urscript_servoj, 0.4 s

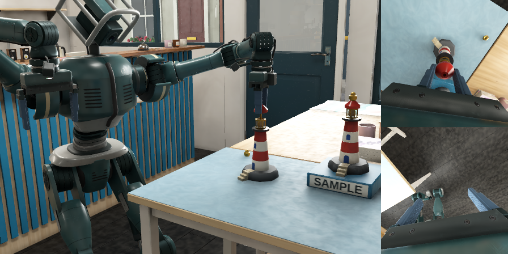R joints -20 136 30 103 -48 83 -149, 411 -298 275, 0 0 -100, 0 -100 0, 110. L joints 114 53 -100 82 103 -101 56, 502 342 228, 0 0 -100, -45 89 0, 42. Torso joints 313. Base. Camera 1436 -620 497, -78 57 -24, 59 80 -3
servoj([-0.3562, 2.3683, 0.5267, 1.7978, -0.8433, 1.4458, -2.6046]) # right
rq_move(0) # right
servoj([1.9843, 0.9316, -1.7488, 1.4337, 1.7925, -1.7621, 0.9719]) # left
rq_move(158) # left
set_torso([0.313])
set_base([0.000, 0.000, 0.0000])

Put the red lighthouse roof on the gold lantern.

servoj([-0.3564, 2.3675, 0.5261, 1.7988, -0.8441, 1.4449, -2.6043]) # right
servoj([1.9490, 0.9511, -1.7653, 1.4682, 1.7759, -1.7101, 0.9810]) # left
rq_move(181) # left
